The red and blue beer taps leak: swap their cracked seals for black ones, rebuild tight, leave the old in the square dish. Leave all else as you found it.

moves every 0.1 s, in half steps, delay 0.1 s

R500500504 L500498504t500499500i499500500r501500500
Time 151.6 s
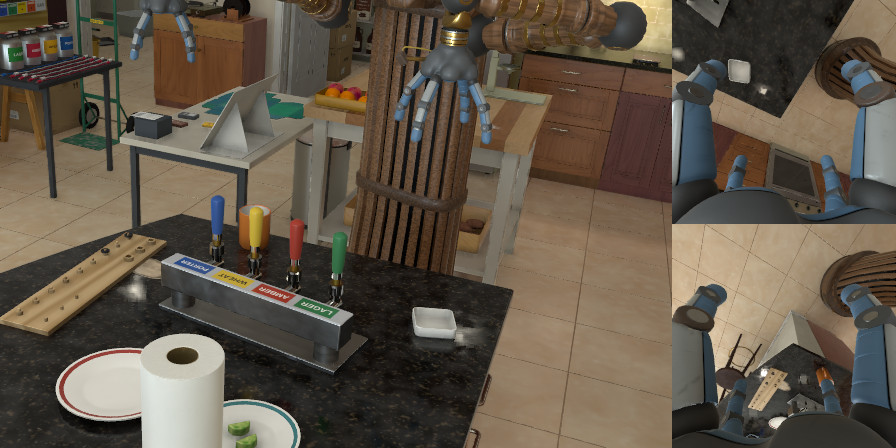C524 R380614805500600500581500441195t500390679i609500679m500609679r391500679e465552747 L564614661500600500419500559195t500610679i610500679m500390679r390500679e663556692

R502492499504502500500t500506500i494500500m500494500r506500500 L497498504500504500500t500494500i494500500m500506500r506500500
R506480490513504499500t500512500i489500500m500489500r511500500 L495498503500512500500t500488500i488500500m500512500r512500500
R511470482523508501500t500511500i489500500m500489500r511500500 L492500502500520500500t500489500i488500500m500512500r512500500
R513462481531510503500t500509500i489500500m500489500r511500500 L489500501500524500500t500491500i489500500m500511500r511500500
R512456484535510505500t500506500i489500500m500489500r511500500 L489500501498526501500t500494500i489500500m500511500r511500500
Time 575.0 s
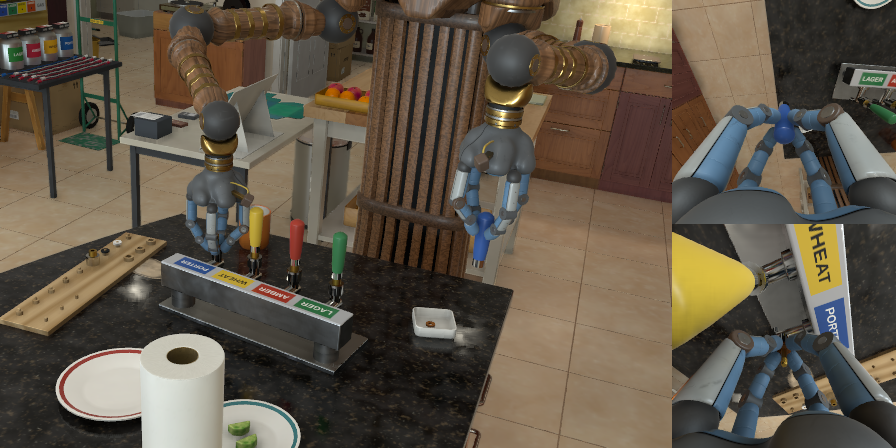C524 R445682629500600499401500516014t500484677i516501678m499517678r483499678e414582726 L570625549500600500406500466022t500521678i520501679m500479678r479500678e629570635

R499496504500594500500 Lt498489494
R499496503500594500500 Lt498489494
R499496503500594500500 Lt498489494
R501496504500594500500 Lt498489494
R501496504498594501500 Lt498489494
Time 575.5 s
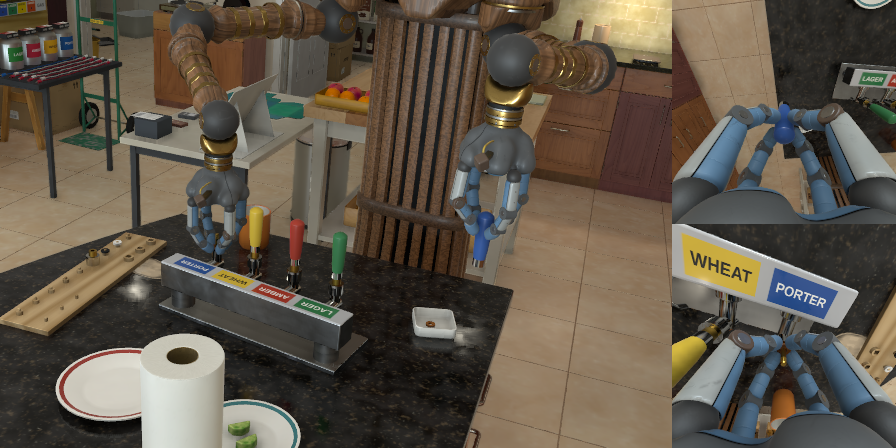C524 R445682629500600500451500587014t500483678i516500678m499517678r483499678e415581726 L570625549500600500406500466022t500521678i520501679m500479678r479500678e629570635

R501496502498594501500 Lt499489494
R499494503500594500500 Lt499489494
R499494504500594500500m501483490r519500488e507508489 Lt499489494
R499496504500594500500 Lt499489494
R501498504500594500500 Lt499489494
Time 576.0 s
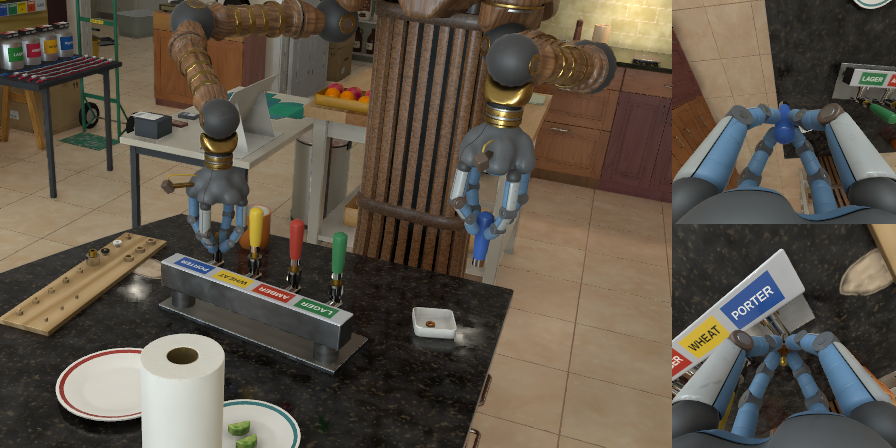C524 R445681629500600500538500592014t500483678i516500678m499517678r483499678e415579726 L570625549500600500406500466022t500521678i520501679m500479678r479500678e629570635

R501496502500594500500 Lt499489494
R499496503500594500500 Lt499489494
R499496503500594500500 Lt499489494
R501496504498594501500 Lt499489494m499516491
R501496504498594501500 Lt499489494
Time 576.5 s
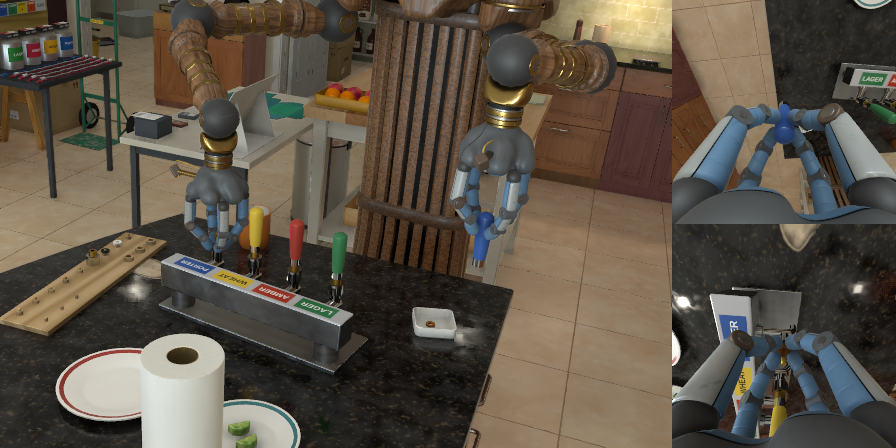C524 R445681629500600500596500527014t500483678i517499678m500517678r484500678e415577725 L570625549500600500406500466022t500521678i520501679m500479678r479500678e629570635

R501496504499594498500e512486486 Lt499489494
R499496503499594498500e522456478 Lt499489494
R499494503500594500500 Lt499489494
R499494503500582500500i481503489m499483490r518498490 Lt499489494
R501498504500546500500 Lt499489494
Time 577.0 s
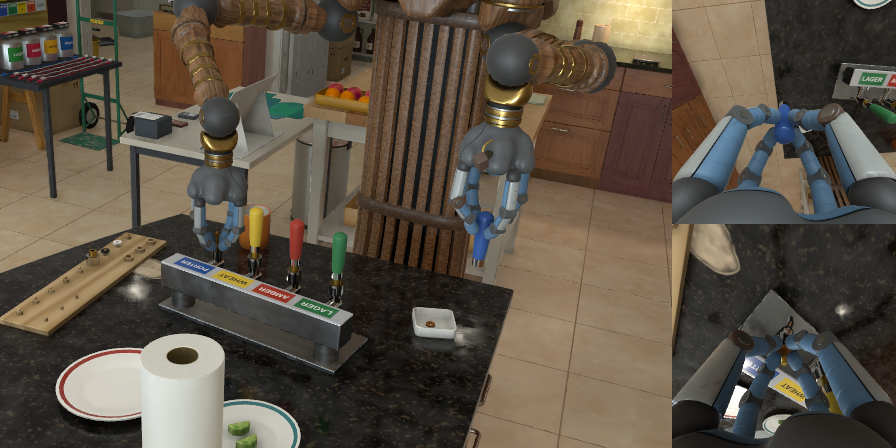C524 R445680629500600500581500441014t500483678i517499678m500517678r484500677e418568723 L570625549500600500406500466022t500521678i520500679m500479678r479500678e629569635

Lt499489494
R499498503t500509495i485502491m500486492r515499491 Lt499489494
Rt500508496i488502493m501489494r513499493 Lt499489494
R499500503 Lt499489494
R499508504 Lt499489494
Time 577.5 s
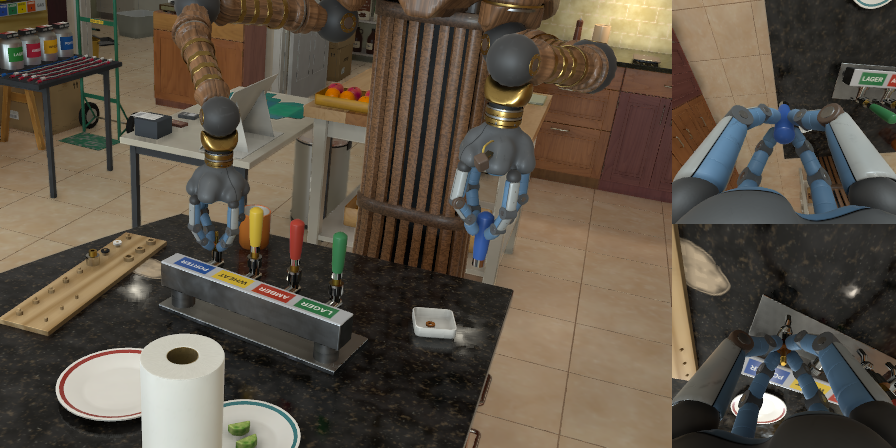C524 R445680629500600500567500426014t500483678i516500678m499517678r483499678e418568723 L570625549500600500406500466022t500521678i520500679m500479678r479500678e629569635

R499512504500488500500 Lt499489494
R499506503500452500500e496542499 Lt499489494i485501492
R499498503500420500500t500509495i485501491m501486492r515499491e487566506 Lt499489494
R499496504500408500500t500511494i483501490m501484491r517499490e490558507 Lt499489494
R499496504500406500500t500512493i482501489m501482490r519500489 Lt499489494
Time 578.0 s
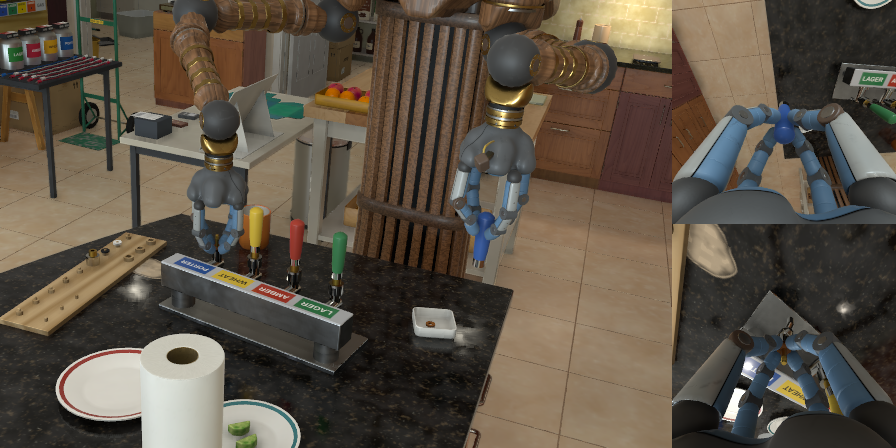C524 R445682629500600500588500452014t500483678i517500678m499517678r483499678e416575724 L570625549500600500406500466022t500521678i520501679m500479678r479500678e629569635

R501496504500406500500 Lt499489494
R501494502500406500500i482500489 Lt499489494
R501496502500406500500m502482489 Lt499489494
R499496503500406500500 Lt499489494
R499496504500406500500 Lt499489494
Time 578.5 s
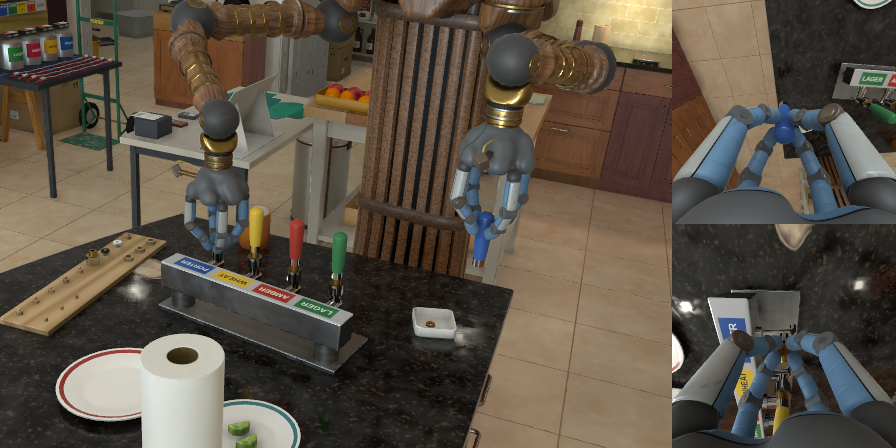C524 R445681629500600500592500539014t500484678i516500678m499517678r483499678e415579725 L570625549500600500406500466022t500521678i520501679m500479678r479500678e629570635

R499496504500406500500 Lt499489494
R499496503499406498500 Lt499489494
R499494503499406498500 Lt499489494
R499494504498406501500 Lt499489494
R501496504498406501500r519501489 Lt499489494
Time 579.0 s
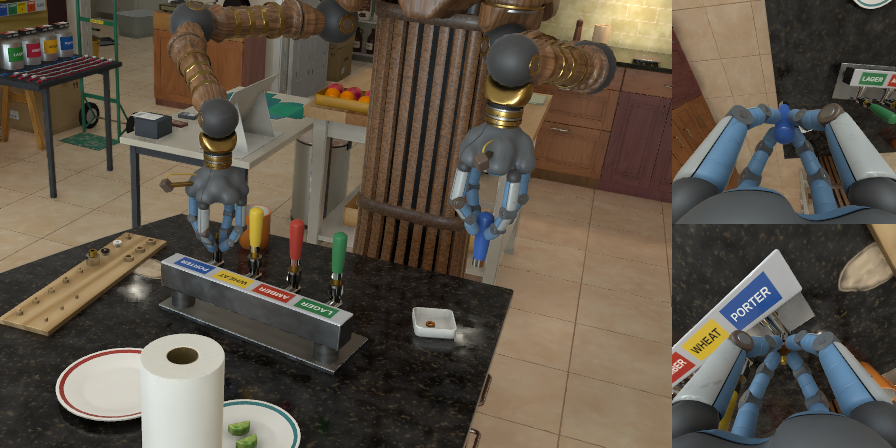C524 R445681629501600500526499597014t500484678i516500678m499517678r483499678e415580726 L570625549500600500406500466022t500521678i520501679m500479678r479500678e629570635

R501496504500406500500 Lt499489494
R499496503500406500500 Lt499489494
R499496503500406500500 Lt499489494
R499496504500406500500 Lt499489494
R499496504500406500500 Lt499489494
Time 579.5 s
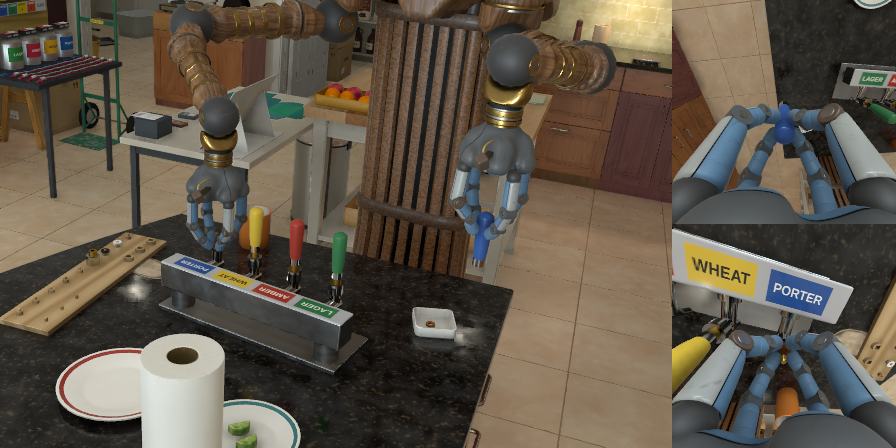C524 R445680629500600500440500580014t500484678i516500678m500517678r483500678e414581726 L570625549500600500406500466022t500521678i520501679m500479678r479500678e629570635

R499496504500406500500 Lt499489494
R499494503500406500500 Lt499489494
R499494503500406500500 Lt499489495
R501496502500406500500 Lt499489495
R501496504500406500500 Lt499489494
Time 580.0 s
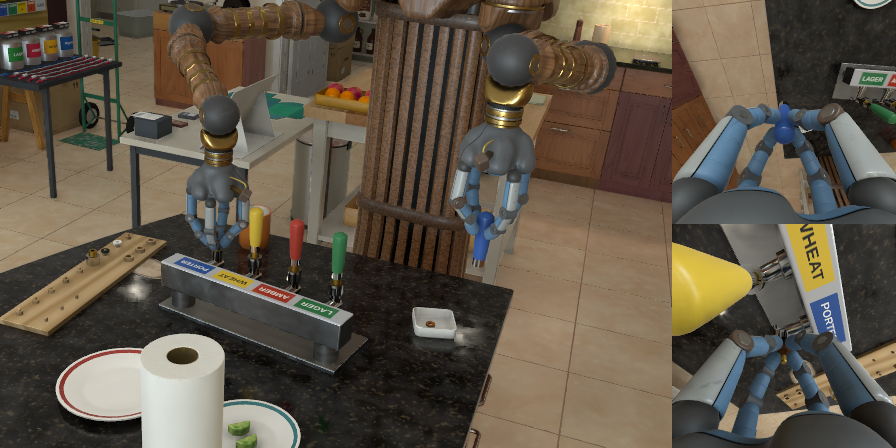C524 R445679629500600500400500502014t500484678i516500678m500517678r483500678e414582727 L570625549500600500406500466022t500521678i520501679m500479678r479500678e629570635

R499496503500406500500 Lt499489494m499516492
R499496503500406500500 Lt499489494
R499496503500406500500 Lt499489494
R499494504500406500500 Lt499489494
R499494504500406500500 Lt499489494i485500492
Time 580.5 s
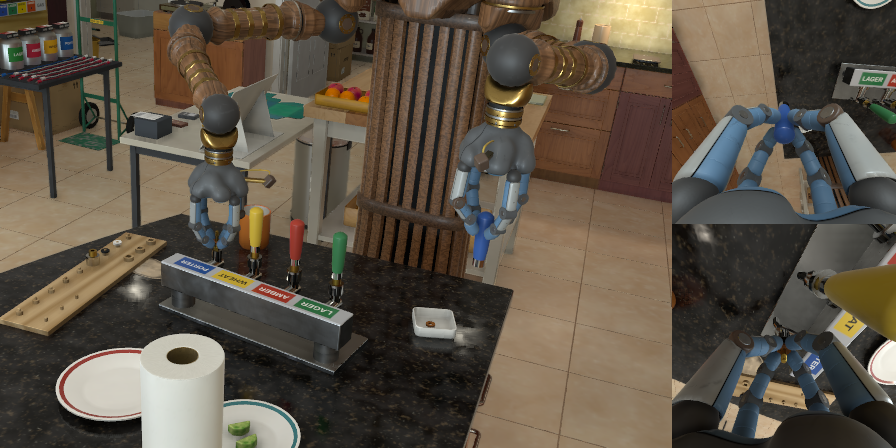C524 R445679629500600500437500423014t500484678i516500678m500517678r483500678e414582727 L570625549500600500406500466022t500521678i520501679m500479678r479500678e629570635

R499496503500422500500 Lt499489494
R501498502500458500500 Lt499489494
Lt499489494
Rt499510494i484500491m501484491r518500490 Lt499489494
Rt499507496i489500494m501488494r514500493 Lt499489494
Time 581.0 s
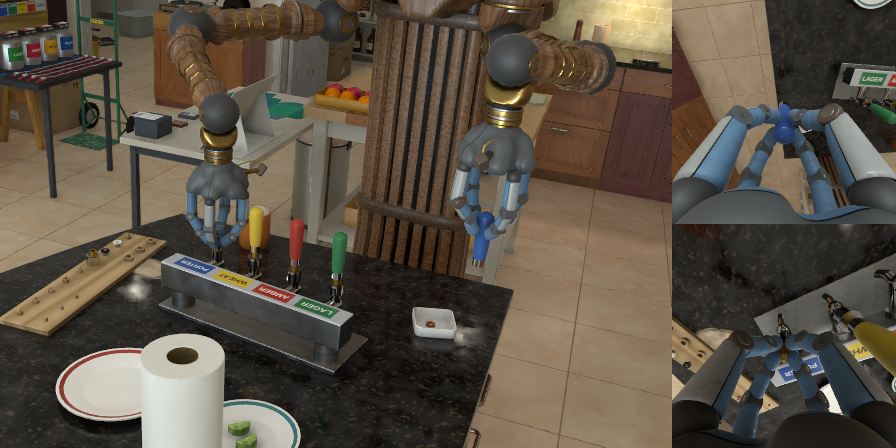C524 R445678629500600500486500401014t500484678i516500678m500517678r483500678e414582727 L570625549500600500406500466022t500521678i520500679m500479679r479500678e629570635

R499502503t499508496 Lt499489494
R499510504t499508496 Lt499489494
R501514504500516500500t499508496r514500492 Lt499489494
R501508502500552500500 Lt499489494
R499500503500582500500t499509495i486501492m500486492r516499491 Lt499489494
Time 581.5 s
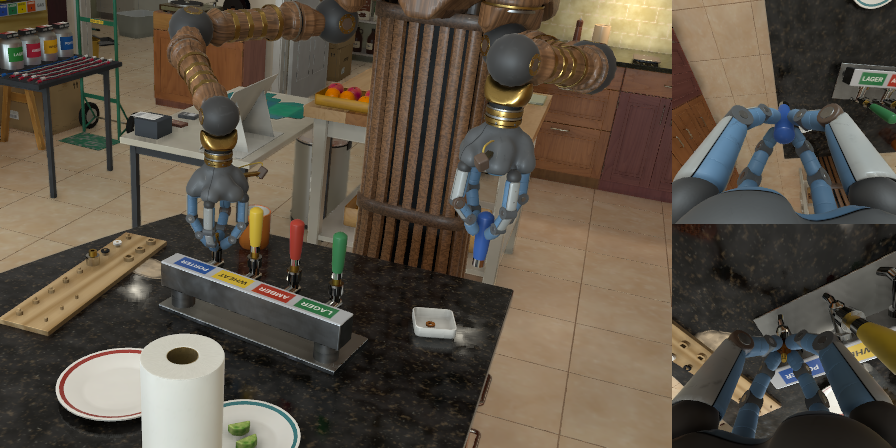C524 R445680629500600500481500402014t500483678i517499678m500517678r483500678e414584727 L570625549500600500406500466022t500521678i520500679m500479679r479500678e629570635

R499496504500592500500t499511494i484501491m500484491r517499490 Lt499489494
R499496504500594500500t499512493i481502489m499482489r519499488 Lt499489494
R499494504500594500500t499512493e506512492 Lt499489494
R499494503500594500500t499512493 Lt499489494
R499496503498594501500t499512493r518498489 Lt499489494
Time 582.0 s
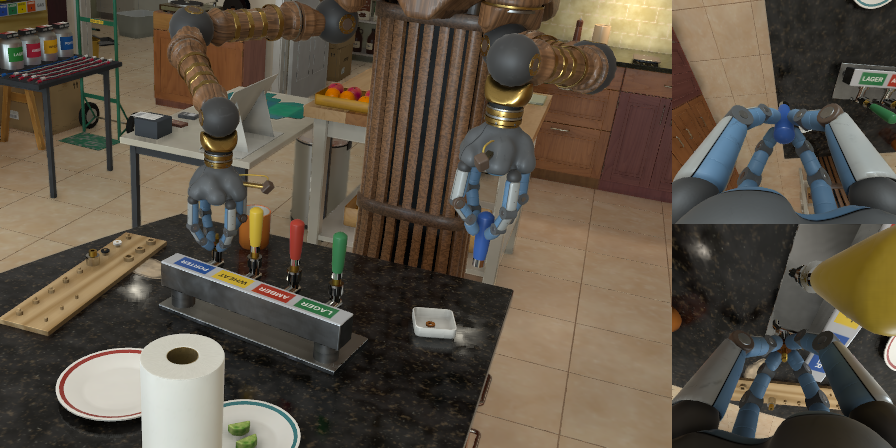C524 R445680629500600500414500449014t500483678i517499678m501517678r484500678e414583727 L570625549500600500406500466022t500521678i520500679m500479679r479500678e629570635

R501496502498594501500 Lt499489494
R499496504500594500500 Lt499489494
R499494504500594500500 Lt499489494
R499494503500594500500 Lt499489494
R499496503500594500500 Lt499489494
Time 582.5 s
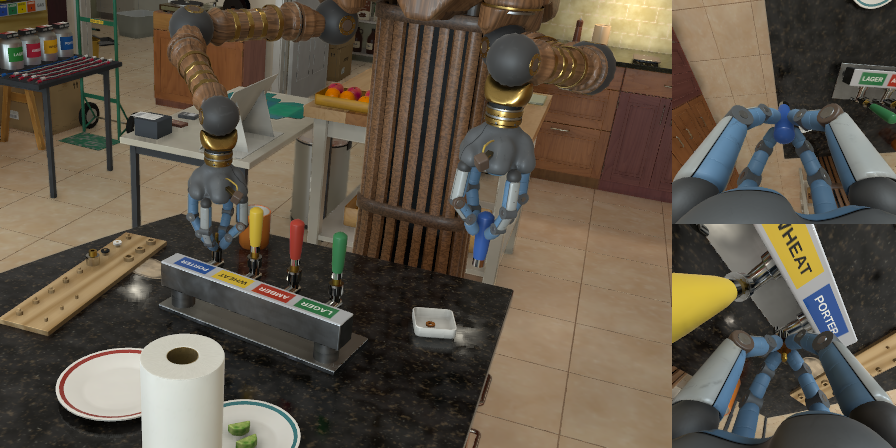C524 R445680629500600500407500536014t500483678i517499678m501517678r484500678e414582727 L570625549500600500406500466022t500521678i520500679m500479679r479500678e629570635

R501496504500594500500 Lt499489494
R501496504498594501500 Lt499489494
R499496503498594501500 Lt499489494
R499496503500594500500 Lt499489494
R499494503500594500500 Lt499489494
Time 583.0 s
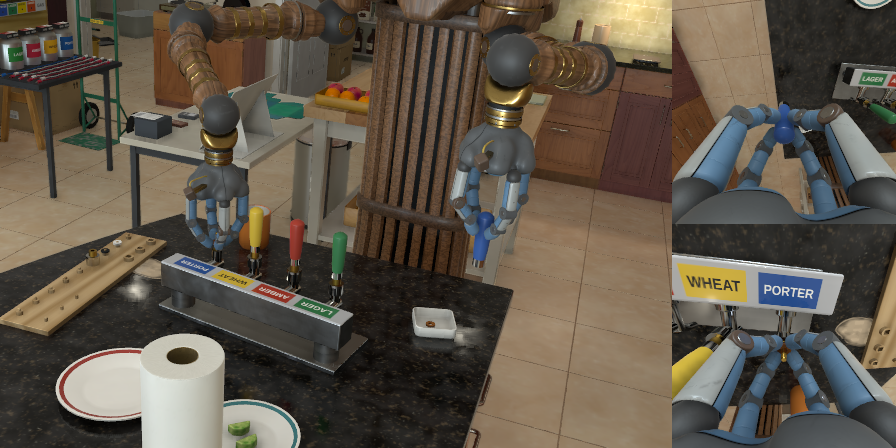C524 R445679629500600500471500596014t500483678i517499678m501517678r484500678e414580727 L570625549500600500406500466022t500521678i520500679m500479679r479500678e629570635

R499494504500594500500 Lt499489494
R499496504500594500500 Lt499489494
R499496504500594500500i481503489m498482490 Lt499489494
R501496502500594500500e507506489 Lt499489494
R501496502500594500500 Lt499489494
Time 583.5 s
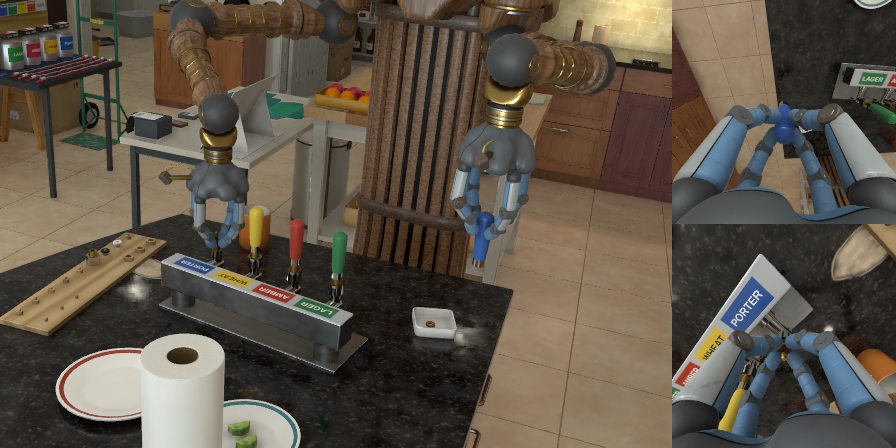C524 R445678629500600500557500582014t500483678i517499678m500517678r484500678e415578726 L570625549500600500406500466022t500521678i520500679m500479679r479500678e629570635

R499496504500594500500 Lt499489494
R499496504500594500500 Lt499489494
R501494502500594500500 Lt499489494
R501496502500594500500i482501490m501482489 Lt499489494
R499496504500594500500 Lt499489494
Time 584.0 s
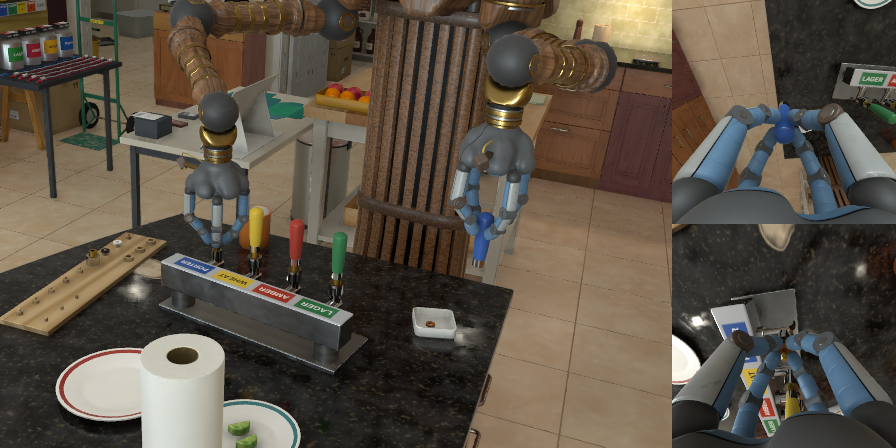C524 R445678629501600500600499506014t500484678i517501678m499517678r483499678e415576726 L570625549500600500406500466022t500521678i520500679m500479679r479500678e629569635

R501496504500596500500e518466484 Lt499489494
R501496504500596500500e536428467 Lt499489494
R501492502500574500500e538430469 Lt499489494
R498492501500536500500 Lt499489494
Lt499489494
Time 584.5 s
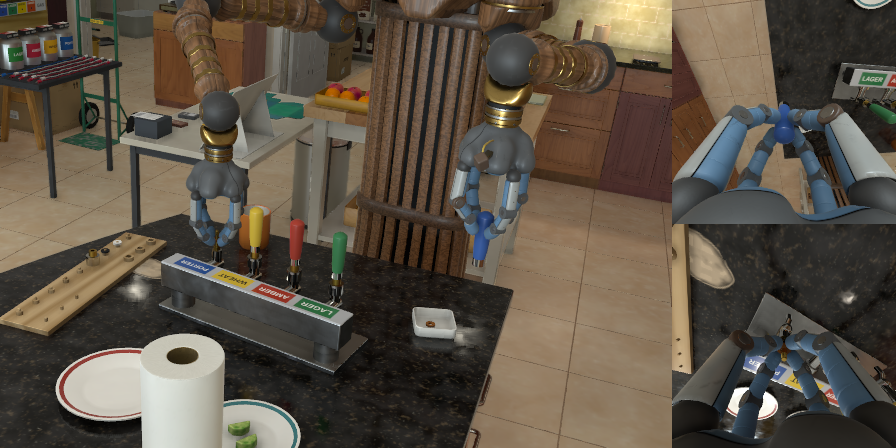C524 R445677629500600500570500429014t500484678i517500678m500517678r484500678e420563722 L570625549500600500406500466022t500521678i520500679m500479679r479500678e629569635

Rt499510494i485502491m499485491r515499491 Lt499489494
R499498504500500500500t499508496i488502493m499488493r512499493 Lt499489494
R499498504 Lt499489494
Ri488501493r513499493 Lt499489494
R499504504 Lt499489494
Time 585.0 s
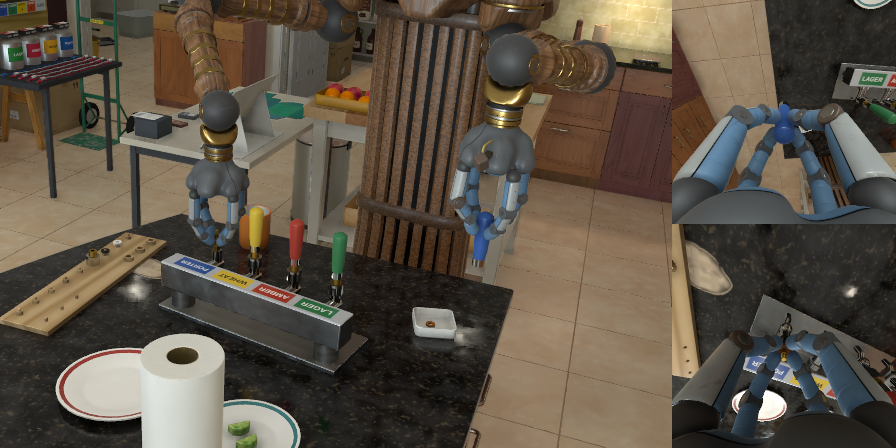C524 R445677629500600500567500426014t500483678i517500678m500517678r483500678e420562722 L570625549500600500406500466022t500521678i520500679m500479679r479500678e629570635

R499516504 Lt499489494
R501520502500478500500e495544497 Lt499489494
R501510502500440500500e478580511 Lt499489494
R499500504500414500500t499509495i486501493m501486493r515500492e476586516 Lt499489494
R497496505500406500500t499511493i485500491m501484491r517500490e487562511 Lt499489494
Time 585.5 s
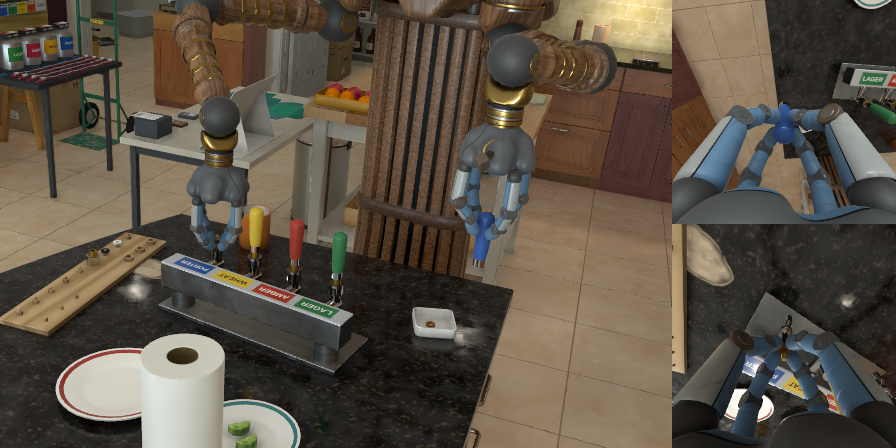C524 R445680629500600500581500442014t500483678i517500678m499517678r483499678e418570723 L570625549500600500406500466022t500521678i520500679m500479679r479500678e629570635

R499494503500406500500t499513493i482500490m502482490r519501489 Lt499489494
R501496502500406500500t499512493m502481489 Lt499489494
R501496504498406501500t499512493 Lt499489494
R501496504498406501500t499512493 Lt499489494
R499496503500406500500 Lt499489494
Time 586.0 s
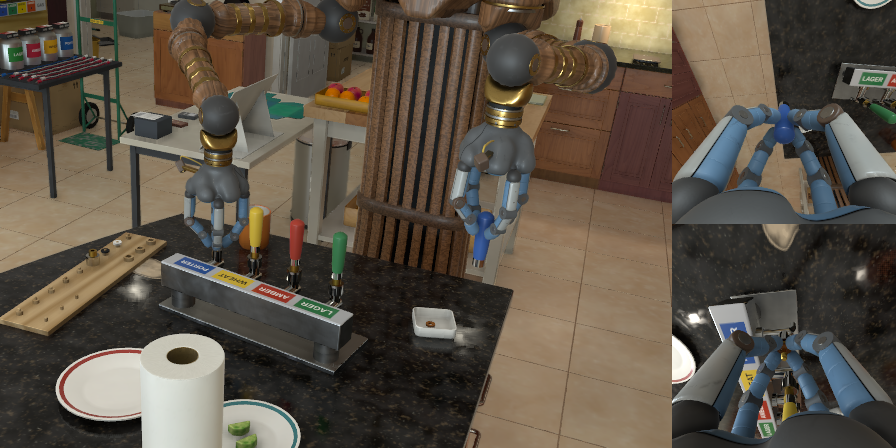C524 R445679629500600500596500528014t500484678i517500678m500517678r483500678e415578726 L570625549500600500406500466022t500521678i520500679m500479679r479500678e629570635

R499496503500406500500 Lt499489494
R499494504500406500500 Lt499489494
R499494504500406500500 Lt499489494
R499494503500406500500 Lt499489494i485501492
R499496503500406500500 Lt499489494
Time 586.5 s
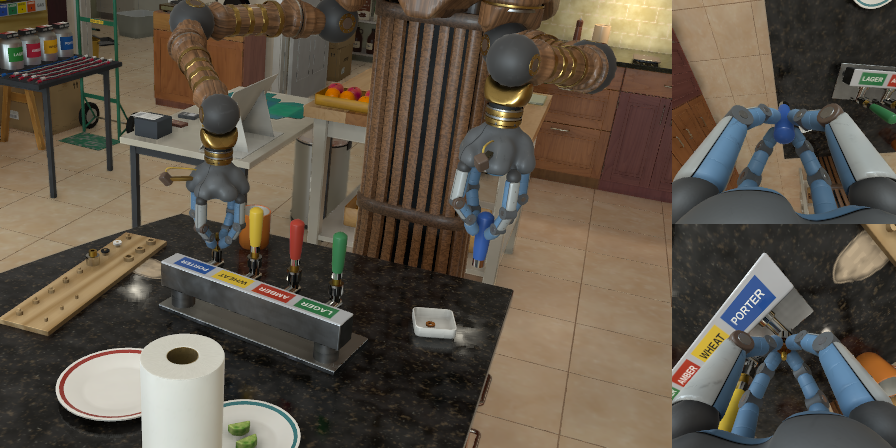C524 R445679629500600500538500593014t500484678i517500678m500517678r483500678e415579726 L570625549500600500406500466022t500521678i520500679m500479679r479500678e629570635

R499496504500406500500 Lt499489494
R499496504500406500500 Lt499489494
R499496503500406500500 Lt499489494
R501496502499406498500 Lt499489494
R501496504499406498500 Lt499489494
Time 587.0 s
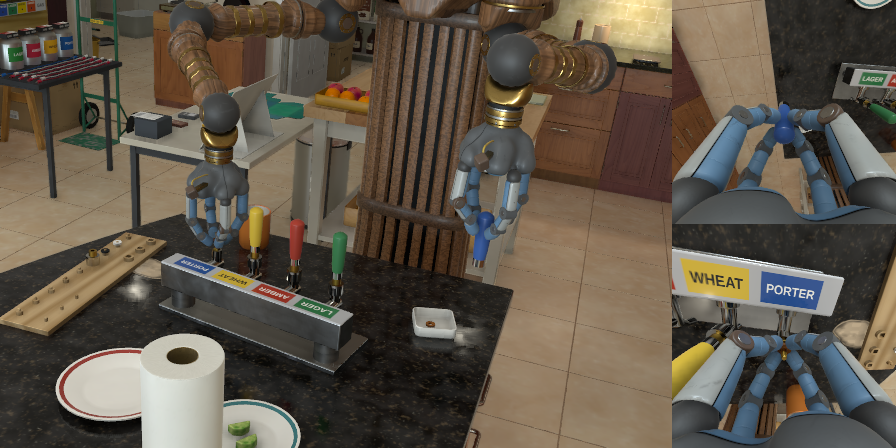C524 R445678629500600500450500587014t500484678i517500678m500517678r483500678e414580726 L570625549500600500406500466022t500521678i520501679m500479679r479500678e629570635

R499496504500406500500 Lt499489494
R499494503500406500500 Lt499489494
R501494502500406500500 Lt499489494
R499496504500406500500t499512493i482499490r519501489 Lt499489494
R499496504500406500500 Lt499489494
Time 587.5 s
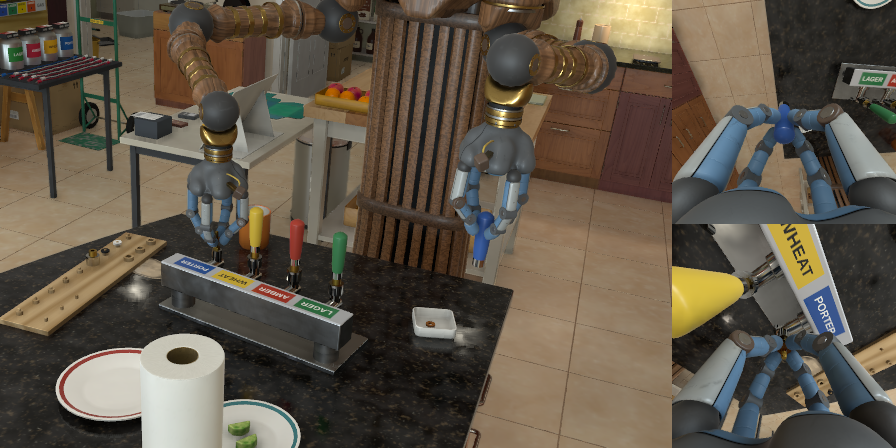C524 R445677629500600500401500515014t500484678i517500678m500517678r483500678e414581727 L570625549500600500406500466022t500521678i520501679m500479679r479500678e629570635

R499496503500406500500 Lt499489494
R501496502500406500500 Lt499489494
R501496502500406500500 Lt499489494
R499496503500406500500 Lt499489494
R499494503500406500500 Lt499489494
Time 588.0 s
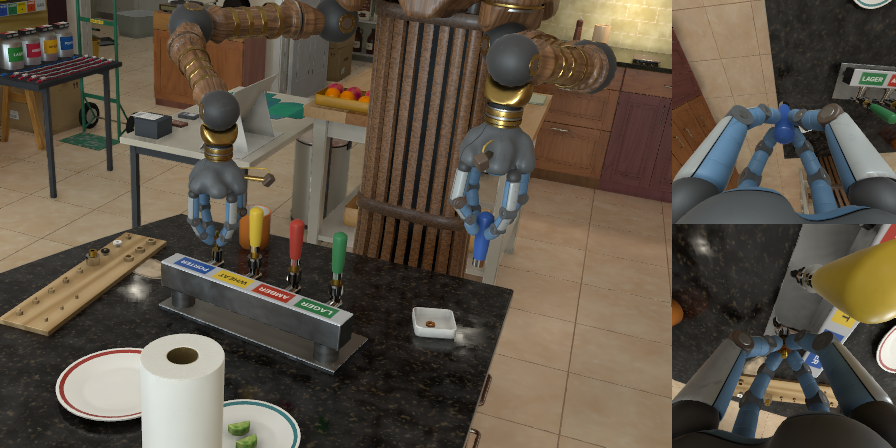C524 R445677629500600500427500431014t500484678i517499678m501517678r484500678e414581727 L570625549500600500406500466022t500521678i520501679m500479679r479500678e629570635

R501494504500408500500 Lt499489494
R501496504500432500500 Lt499489494
R499498503500470500500t499512493i481501489m499481489r518499490 Lt499489494
R499498503 Lt499489494
R501498502500500500500t499510495i484501491m499484491r515499492 Lt499489494
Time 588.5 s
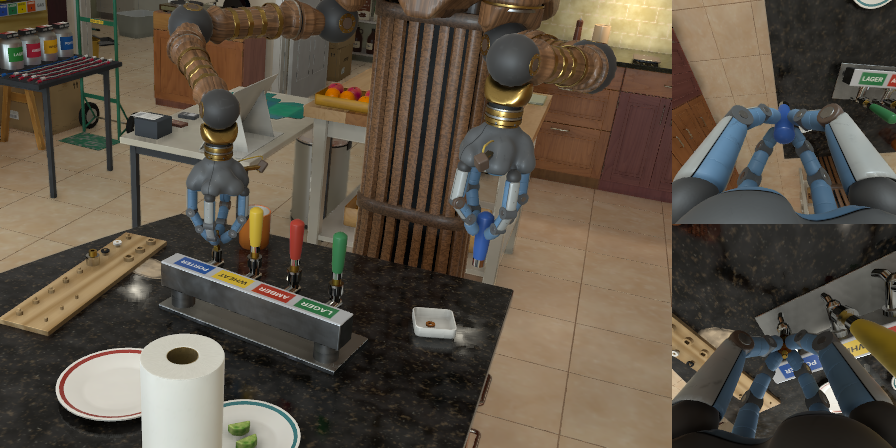C524 R445676629500600500486500401014t500484678i517499678m501517678r484500678e414582727 L570625549500600500406500466022t500521678i520501679m500479679r479500678e629570635

Rt499507496i488501493m500487493r512499493 Lt499489494
R499498504t499508496r513500493 Lt499489494
R499498504t499508495 Lt499489494
R499504504t499508495 Lt499489494
R501514502 Lt499489494
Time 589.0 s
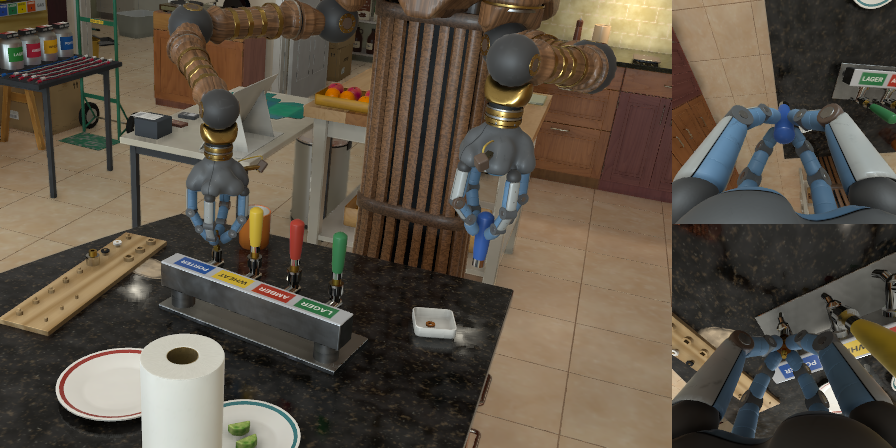C524 R445676629500600500486500401014t500483678i517500678m500517678r483500678e414582727 L570625549500600500406500466022t500521678i520501679m500479679r479500678e629570635

R501514502500526500500 Lt499488494
R501504504500564500500 Lt499488494
R499496504500586500500t499509495i486500492m501485491r515500491 Lt499489494
R499494504498594501500t499511494i484500491m500483490r517500490 Lt499489493
R499496503498594501500t499512493i482501489m500481489r519500489e506508492 Lt499488493
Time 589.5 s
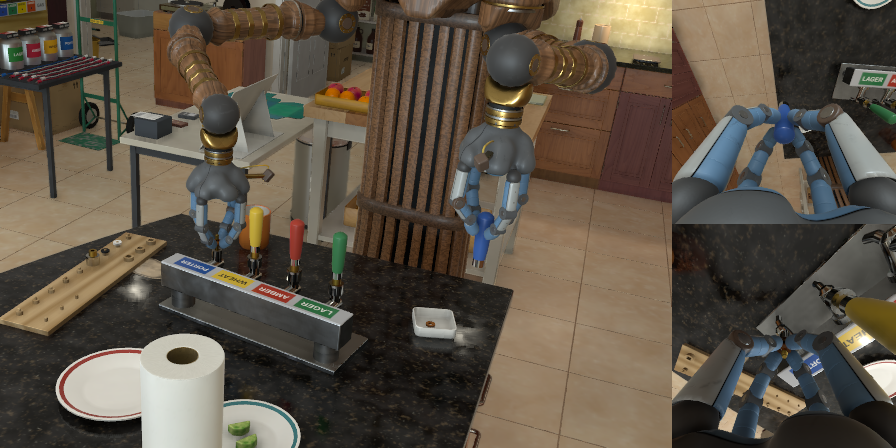C524 R445679629500600500448500415014t500483678i517500678m500517678r483500678e414582727 L570625549500600500406500466022t500521678i520501679m500479679r479500678e629570635

R499496503500594500500t499512493m499482489r518499489 Lt499489494
R499496503500594500500t499512493 Lt499489494
R499494503498594501500t499512493 Lt499489494
R499494504498594501500 Lt499489494i485500492
R499496504500594500500 Lt499489494
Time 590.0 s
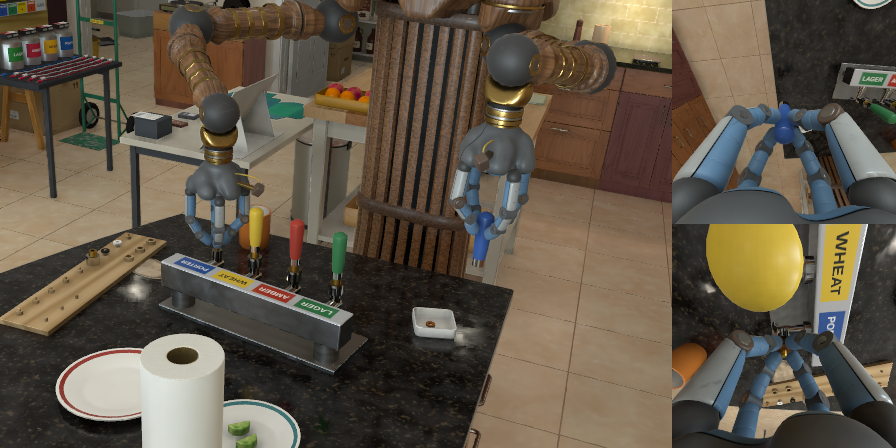C524 R445678629500600500401500488014t500483678i517499678m500517677r484500678e414582727 L570625549500600500406500466022t500521678i520501679m500479679r479500678e629570635

R499496504500594500500 Lt499489494
R501496504500594500500 Lt499489494
R501496504500594500500 Lt499489494
R499496503498594501500 Lt499489494
R499494503498594501500 Lt499489494
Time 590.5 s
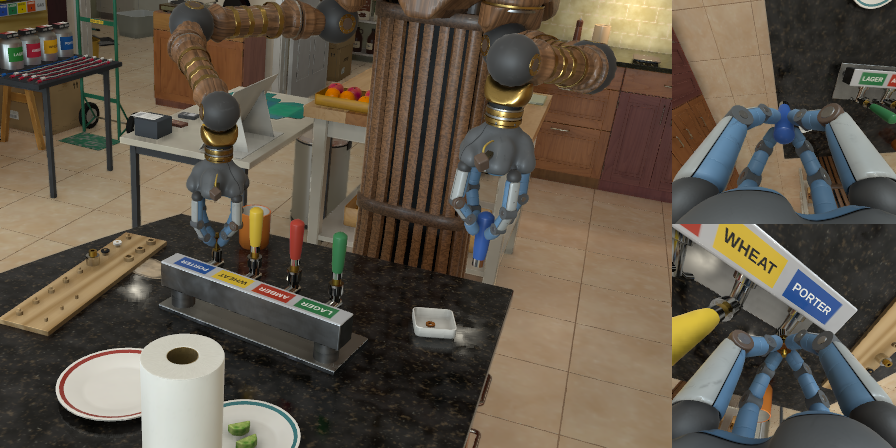C524 R445677629500600501429500571014t500483678i517499678m500517677r484500678e414580727 L570625549500600500406500466022t500521678i520500679m500479679r479500678e629570635

R499494504500594500500 Lt499489494
R499496504500594500500 Lt499489494
R499496503498594501500e504506494 Lt499489494
R501494502498594501500 Lt499489494
R499496504500594500500 Lt499489494
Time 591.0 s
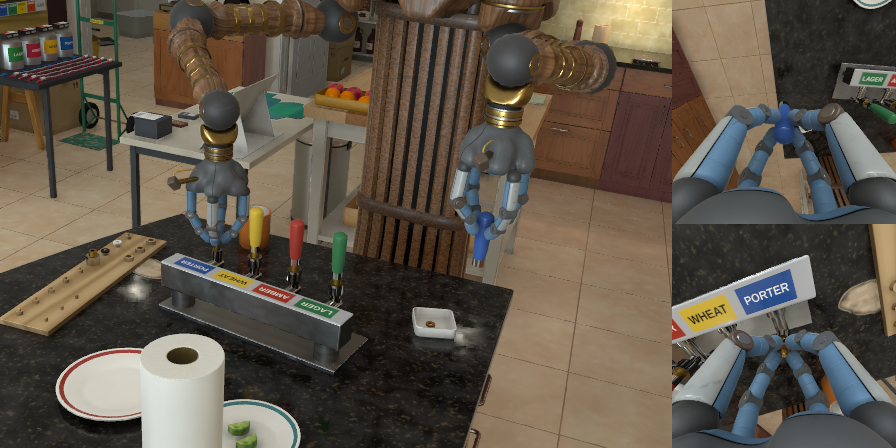C524 R445677629500600500512500599014t500483678i517499678m500517677r484500678e414578727 L570625549500600500406500466022t500521678i520500679m500479679r479500678e629570635

R499496503500594500500 Lt499489494
R499496503500594500500 Lt499489494
R501496504500594500500 Lt499489494
R501496504500594500500 Lt499489494
R499494504500594500500 Lt499489494
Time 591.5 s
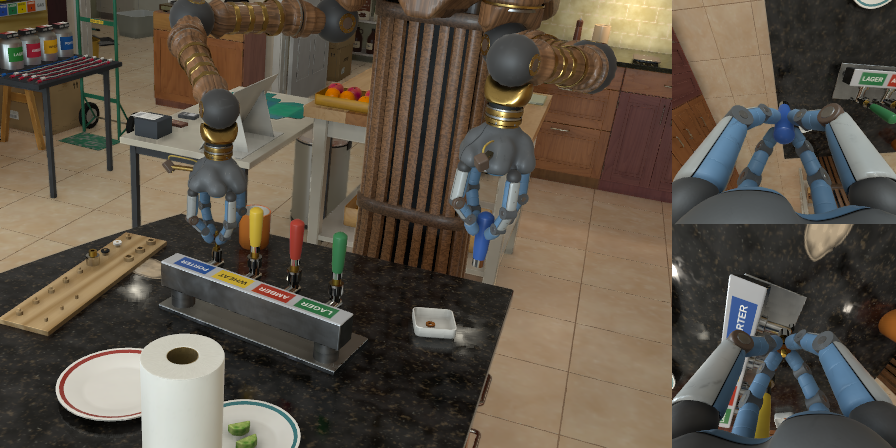C524 R445676629500600500585500552014t500483678i517499678m500517677r484500678e415576726 L570625549500600500406500466022t500521678i520500679m500479679r479500678e629570635

R499494503500594500500 Lt499489494
R499494503500594500500t499512493i482502489r518498489 Lt499489494
R501496504500594500500e516472484 Lt499489494
R501496504500592500500e531434473 Lt499489494
R501494502500592500500e533440472 Lt499489494m498517491
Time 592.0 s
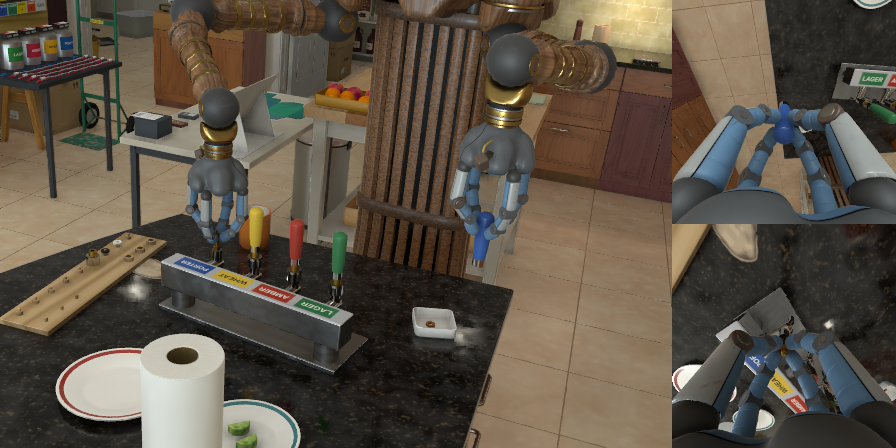C524 R445675629500600500594500465014t500483678i517500678m500517677r484499678e416571725 L570625549500600500406500466022t500521678i520500679m500479679r479500678e629570635

R499494503498566501500 Lt499489494
R499496503500526500500 Lt499489494i485501492
Lt499489494
R499498504500500500500t499510495i486501493m500486493r515500492 Lt499489494
Rt499508496i488501494m500488494r512500493 Lt499489494
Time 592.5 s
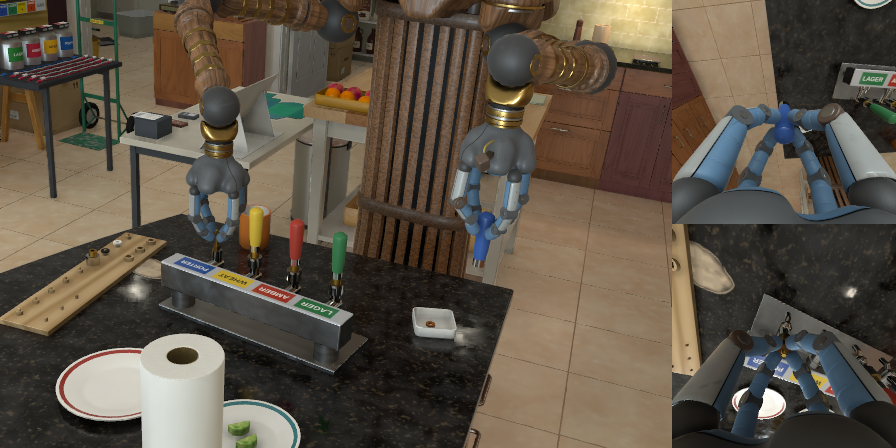C524 R445675629500600500567500426014t500483678i517500678m500517677r483499678e420562723 L570625549500600500406500466022t500521678i520500679m500479679r478500678e629570635

Rt499508496 Lt499489494m499517491
R499500503t499508495 Lt499489494
R499508503t499508495 Lt499489494
R499518503 Lt499489494
R501516504500472500500e493548498 Lt499489494
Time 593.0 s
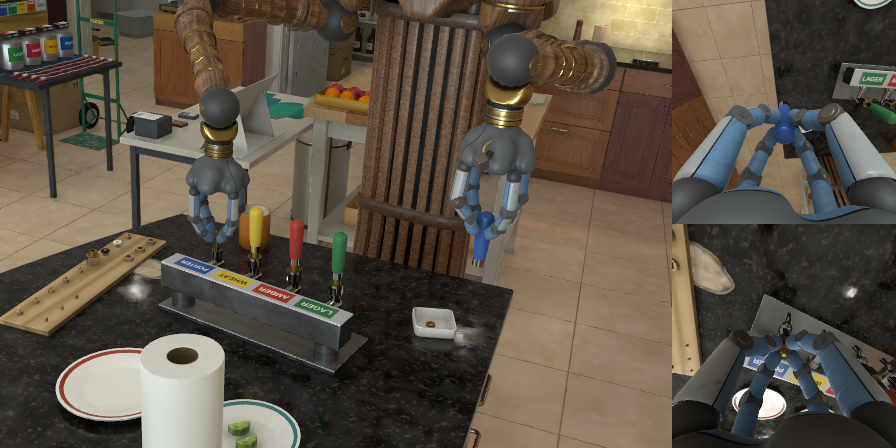C524 R445676629500600500567500426014t500483678i517500678m500517678r483499678e420562723 L570625549500600500406500466022t500521678i520500679m500479679r479500678e629570635

R499506504500432500500e482568508 Lt499489494
R499500504499412498500t499510495i485501492m500485492r515500492e479580513 Lt499489494
R499496503499408498500t499511494i483500490m500483490r517500490e488566508 Lt499489494
R499496503498406501500t499512493i482500489m501481489r519500489 Lt499489494
R501496502498406501500t499512493i482499489r519501489 Lt499489494
